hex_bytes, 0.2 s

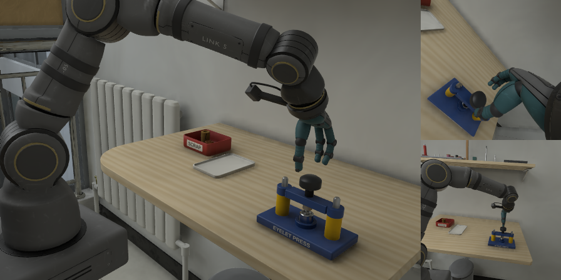R 188 257 664, -1 100 -3, 73 3 69, 56, tips 13 3 104, 18 72 105, 3 73 105. Base. Camera 1255, 1 32 95, 100 -2 0

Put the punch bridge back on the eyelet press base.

7FC6C07108008008001F58007F180680081E80180081D801800800800
